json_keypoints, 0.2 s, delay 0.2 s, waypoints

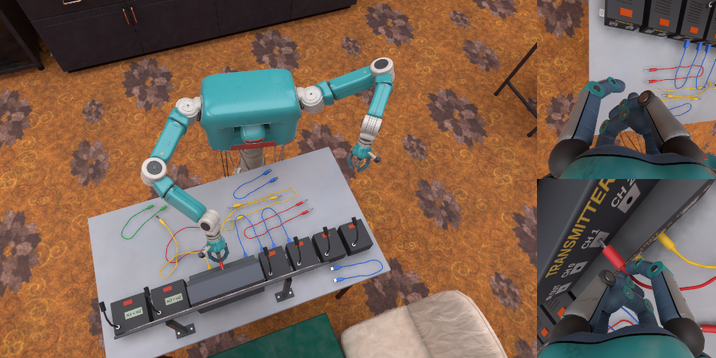R 626 -201 113, 50 7 -86, -86 -12 -50, 0, tips 0 17 96, 8 0 121, 0 -16 70, -7 0 121. L 360 414 293, 38 -17 -91, 82 -38 42, 0, tips 0 -17 96, 12 0 123, 0 16 69, -12 0 123. Base. Camera 1073 -75 1659, -46 7 -88, 13 99 1
{"right": {"points": [566.8, -210.0, 216.8, 635.1, -200.3, 118.1, 617.9, -202.7, 108.0], "thumb": [0.0, 17.4, 96.3], "index": [7.6, 0.0, 121.1], "middle": [0.0, -15.9, 69.5], "ring": [-7.4, 0.0, 120.8]}, "left": {"points": [314.7, 434.7, 402.0, 368.7, 410.5, 297.2, 352.2, 418.1, 288.8], "thumb": [0.0, -17.4, 96.3], "index": [11.7, 0.0, 123.1], "middle": [0.0, 15.9, 69.1], "ring": [-11.7, 0.0, 123.1]}, "base": [0.0, 0.0, 0.000]}

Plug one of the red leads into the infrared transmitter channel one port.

{"right": {"points": [593.6, -205.1, 217.6, 661.5, -194.4, 118.7, 644.1, -197.1, 108.5], "thumb": [0.0, 23.3, 84.4], "index": [-1.5, 0.0, 115.8], "middle": [0.0, -16.5, 76.3], "ring": [2.3, 0.0, 114.9]}, "left": {"points": [314.6, 435.5, 401.4, 369.3, 410.6, 297.0, 352.7, 418.3, 288.5], "thumb": [0.0, -23.8, 84.5], "index": [11.5, 0.0, 123.2], "middle": [0.0, 16.1, 75.9], "ring": [-11.5, 0.0, 123.1]}, "base": [0.0, 0.1, -0.001]}
